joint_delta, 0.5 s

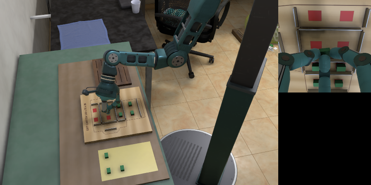R joints -37 14 88 36 -82 118, 370 298 65, 0 1 -100, 17 -99 -1, 10, tips 0 -17 152, 17 10 153, 3 -2 143. Torso joints 766. Base. Camera -134 980 1016, 33 -62 -71, -89 -46 0

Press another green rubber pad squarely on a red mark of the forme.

R555512455514493437490t500506497i491494496m500500500 B500500500
